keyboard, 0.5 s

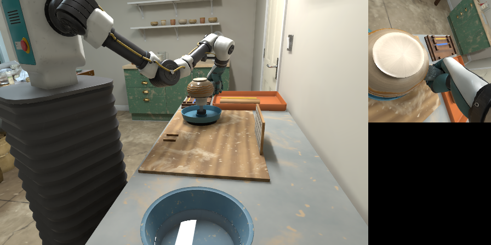R 146 278 1107, 17 97 -15, -44 21 87, 0, tips 16 47 121, 23 59 125, 4 56 124, -12 52 121, -27 55 109. Base. Camera 412, -2 36 93, 100 5 0

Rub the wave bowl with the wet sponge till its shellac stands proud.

> d18 f19 s56 k2 e14 j4
